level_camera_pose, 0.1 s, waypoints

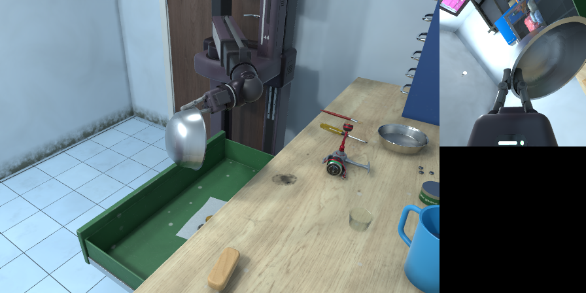R -80 380 779, -84 9 -54, 36 84 -41, 4. Camera 1395, 0 53 85, 100 0 0
R480595445416509446536584459004

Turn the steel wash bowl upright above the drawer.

R477607445419534453555571456000
